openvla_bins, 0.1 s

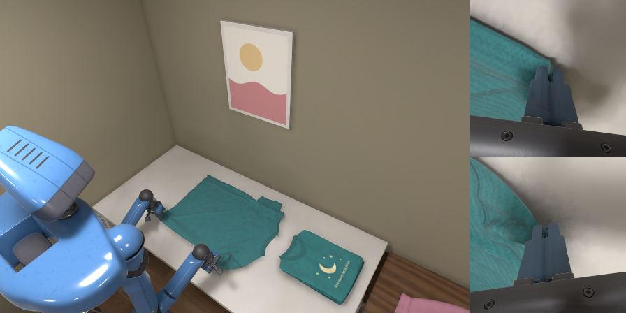R -92 552 1603, 26 57 78, -56 75 -36, 4. L -431 358 1894, 20 64 74, -92 -15 37, 4. Base. Camera 2286, -8 -77 -64

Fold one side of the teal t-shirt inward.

129 123 123 133 130 124 0 128 125 128 127 120 117 0 128 128 128
